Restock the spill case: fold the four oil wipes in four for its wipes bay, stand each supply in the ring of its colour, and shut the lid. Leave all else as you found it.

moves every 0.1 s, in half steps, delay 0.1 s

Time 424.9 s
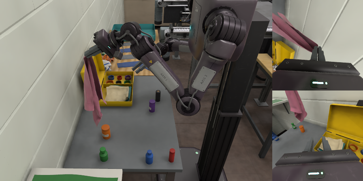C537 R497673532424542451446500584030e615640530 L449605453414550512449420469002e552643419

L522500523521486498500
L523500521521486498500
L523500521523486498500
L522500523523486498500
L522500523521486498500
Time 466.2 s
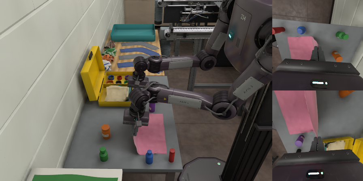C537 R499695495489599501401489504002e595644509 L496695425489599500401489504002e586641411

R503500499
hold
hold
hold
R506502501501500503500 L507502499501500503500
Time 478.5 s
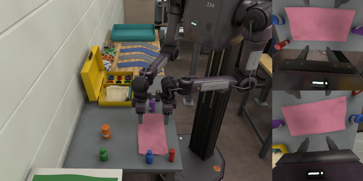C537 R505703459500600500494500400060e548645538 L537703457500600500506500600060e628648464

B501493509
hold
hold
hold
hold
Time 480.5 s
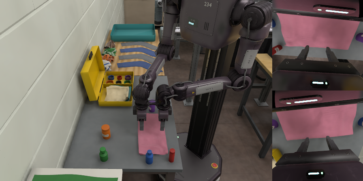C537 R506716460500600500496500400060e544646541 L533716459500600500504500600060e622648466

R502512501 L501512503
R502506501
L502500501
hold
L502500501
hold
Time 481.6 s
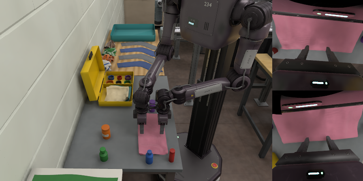C537 R506723460500600500496500400060e544646540 L533723459500600500504500600060e621648466

R502518501 L501520503
R502514501499498502500 L502514501
R502508501 L502508501
R501504503 L501504503500500500500
hold
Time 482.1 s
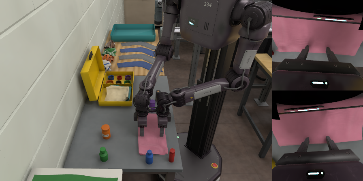C537 R507727460500600500497500400060e543645539 L533727459500600500504500600060e620648465

L502498501
hold
hold
R502500501 L502502501
R502504501 L502506501
R502506501 L502508501
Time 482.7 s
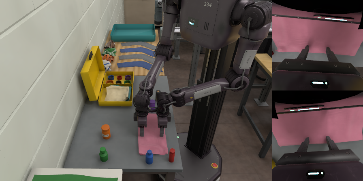C537 R506728460500600500496500400060e542645539 L533728459500600500504500600060e620648465

R502504501500500500492 L502508501500500500493
R502502501
R502504501 L502504501
R502506501 L502506501500500500490
R502506501 L502508501
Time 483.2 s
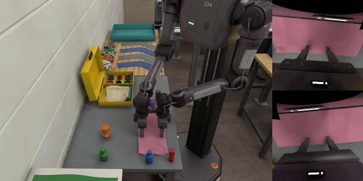C537 R507729460500600500496500400058e542645539 L533729459500600500504500600055e619648465

R501506503
R501506503500500500490 L502506501500500500493
R501504503500500500490
L503508499
hold
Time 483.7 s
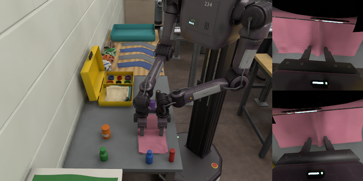C537 R506729460499600500496500400043e542645538 L533729459500600500504500600044e619648465

R501506503500500500493 L503506499500500500492
hold
R503504504
L504508500
R501504503500500500492 L504508502500500500492
hold
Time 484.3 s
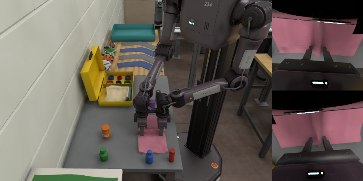C537 R506729460499600500496500400036e542645538 L533729459500600500504500600036e619648465

L504506500
hold
R503506504500500500492 L504508500500500500492
hold
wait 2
R503504504500500500492 L504508500500500500490
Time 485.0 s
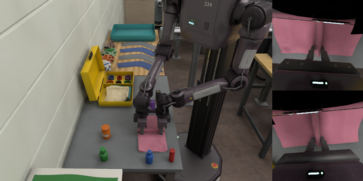C537 R506729460499600500496500400021e542645538 L533729459500600500504500600022e619648465

L504508500500500500490
R501506503500500500493 L504508500500500500495
hold
R503506504 L504508500500500500495
hold
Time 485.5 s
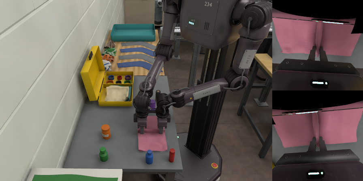C537 R506729460499600500496499400012e542645538 L533729459500600500504500600013e619648466

hold
R503504504
R503504504501500498490
hold
R503506504
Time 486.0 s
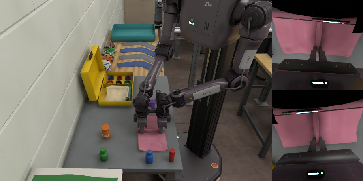C537 R506729460500600500496500400011e542645538 L532729459500600500504500600009e619648466

hold
hold
hold
L506510501
R503504504
L506508501
R503506504
hold
hold
hold
hold
L506510501
hold
hold
L506508501
hold
R503504504
hold
hold
R503506504 L506510501
hold
hold
L506508501
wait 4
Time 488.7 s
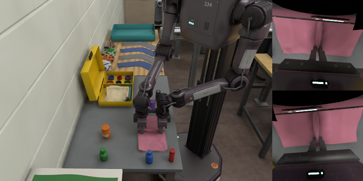C537 R506729460500600500496500400010e542645538 L532729459500600500504500600009e619648465

R503504504 L506510501
hold
R503506504
L506508501
hold
hold
hold
hold
L506510501
hold
hold
L506508501
hold
hold
hold
hold
L506510501
hold
hold
L506508501
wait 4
L506510501
hold
hold
hold
Le494500515
Le494500526
Le491500527
Le489498526
Le486498527
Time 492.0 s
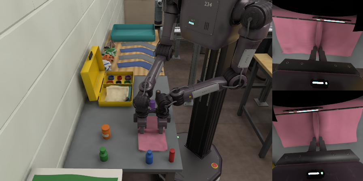C537 R506729460500600500496500400010e542645538 L532729459500600501504499600008e618647470

R503502504 L506508501498500499500e486498522
R504494506500502500500 L506498501e495500511
R504484506 L508488502
R502470505 L505472503500500500495
R501458503 L501460503
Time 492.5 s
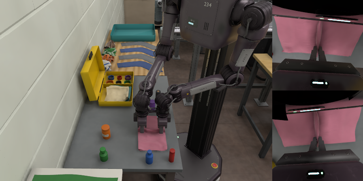C537 R507728460500600500496500400007e543646540 L533729459500600500504500600006e617647474

R502456501 L499456502
R499458502 L498456499
R497458501 L498458499
R497458501 L497460501
R497458501500502500500 L496458503498502499500
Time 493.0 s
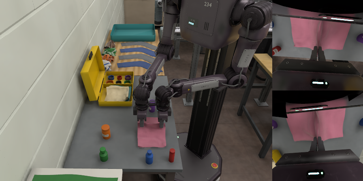C537 R506716461500600500495500400003e544646542 L532716459500600500504500600004e620648470

R497458501497504501500 L496458500496504498500
R495458504496508500500 L492458498496508500500
R492458507496512500500 L490458497495512502500
R487458507495514502500 L488458496493514501500
R487460507493514501500 L488460494494514499500
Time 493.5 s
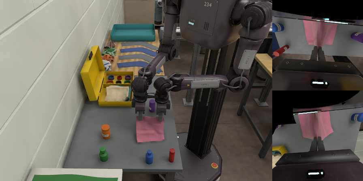C537 R504704461500600497489497401003e547647543 L530705459500600497510503599004e619648463

R487462509493514501500 L485460494493514501500
R488464510495514502500 L485464494493514501500
R488470510495516502500 L485470494495516502500
R489474508492518503500 L483472494494518504500
R489474508492520503500 L484476492494520504500
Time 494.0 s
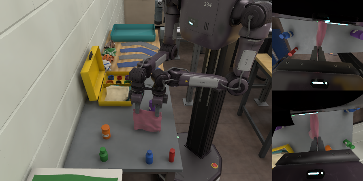C537 R500694464497600491475491404003e550647545 L526695457498600490524510597004e616647456

R488476510494520504500 L484478492494520504500
R488480510494520504500 L481478493492520503500
R489480508494520504500 L480478490492522503500
R489478508494520504500 L480480490494522504500
R489480508494520504500 L480480490493520505500
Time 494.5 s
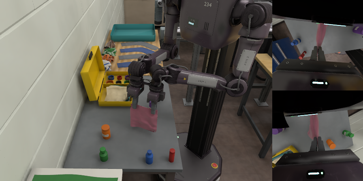C537 R497688466492599485458483411003e550647549 L520689455493599484542517589004e613646452

R487480507492520503500 L480480492493520505500
R487480507491520504500 L480480492494520504500
R487480507493522505500 L478478491494520504500
R486478506495520504500 L475478492494520504500
R486478506495520504500 L474478494493520505500
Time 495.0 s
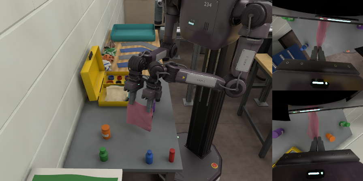C537 R493683467485597480442475422003e550648553 L514683452486597480558524578004e610645450

R484478505495522506500 L473478491495520506500
R484478505495520506500 L473478491495522506500
R486478506495520504500 L472480493495520506500
R487480504495518504500 L474480494495518504500
R489484503495516504500 L478482495495516504500
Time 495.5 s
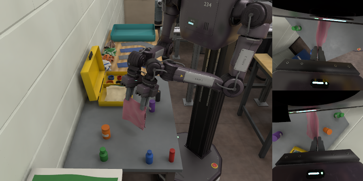C537 R488677469477595480429469436003e544647557 L506678449477595479570531564004e607644450

R492486503496512503500 L484486496496512503500
R495490502499508502500 L490490497499508502500
hold
R502498501 L502498501499500502500
hold
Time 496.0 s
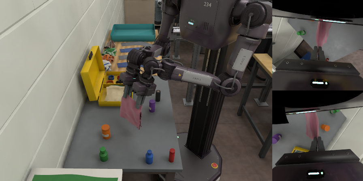C537 R486674469473594480424466444003e540647558 L501675448473594480576534556004e604644451

hold
hold
hold
L502500501
hold
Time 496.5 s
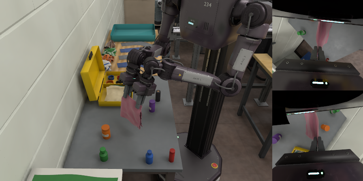C537 R486674469473594480424466444003e540647558 L501675448473594479575535556004e604644450

hold
hold
hold
hold
hold
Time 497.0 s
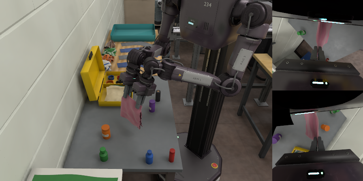C537 R486674469473594480424466444003e540647558 L501675448473594479575534556004e604644450

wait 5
B500500498
B500500490
B500500478
B500499465
B500499455
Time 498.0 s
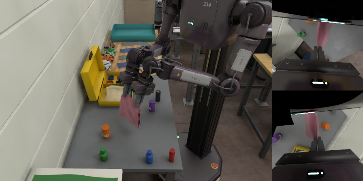C537 R484674473472594481422466447003e542647560 L499675451472594480577534554004e602644450

B500499446
B500499437
B500499431
R504498502499500502500 B500499427
B501499426
